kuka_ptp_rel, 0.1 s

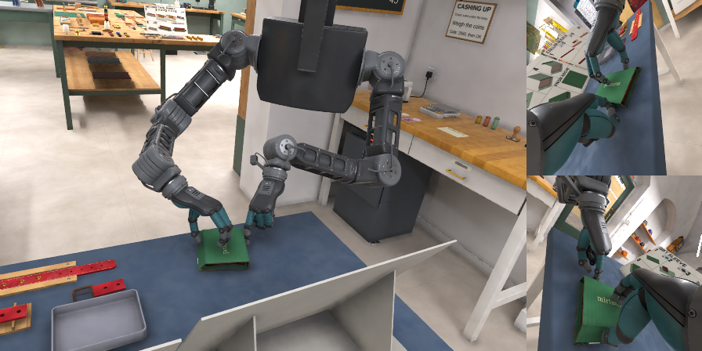R joints 41 29 -36 71 92 -68 -74, 614 -135 914, 14 29 -95, 9 95 30, 51, tips 12 10 124, 21 77 125, 4 77 125, -13 78 122. L joints 33 9 -57 99 0 -88 38, 511 -28 891, 6 19 -98, -96 27 -1, 0, tips 33 -78 94, 29 -110 121, 5 -40 64, -10 -38 59. Torso joints 388. Base. Camera 1342 63 1471, -89 -12 -45, -18 98 11

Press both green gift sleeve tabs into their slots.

R: PTP_REL {A1 -0.06, A2 -0.03, A3 -0.03, A4 0.10, A5 -0.07, A6 0.08, A7 0.08}
R: GRIP(36.2)
R: SET_thumb({thumb_x 0.2, thumb_y 0.9, thumb_z -1.0})
L: SET_index({index_x -1.2, index_y 0.1, index_z 0.1})
